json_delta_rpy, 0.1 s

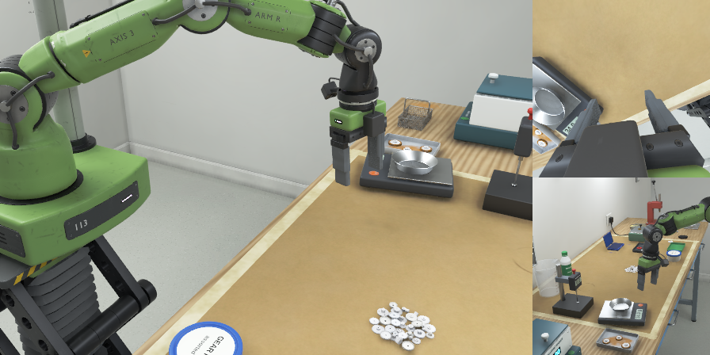R 485 328 77, 9 4 -99, -39 -92 -8, 77. Camera 741 -490 475, -43 79 -44, 88 48 0

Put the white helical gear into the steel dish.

{"arm": {"position": {"x": 7.4, "y": -13.0, "z": -0.5}, "rotation": {"roll": 0.3, "pitch": -1.2, "yaw": 3.4}, "grip": 0.75}}
